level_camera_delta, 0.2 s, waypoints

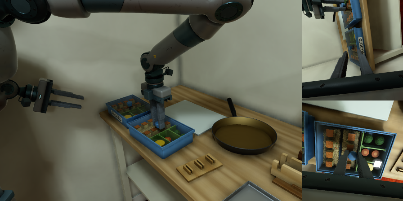R -10 443 753, 0 100 0, 61 0 -79, 27. L -340 354 839, 82 44 37, -39 90 -22, 30. Base. Camera 512, -4 41 91, 100 9 0

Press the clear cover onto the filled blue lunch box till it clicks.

R500517498500500500473 L501500501500500500500 B500500500
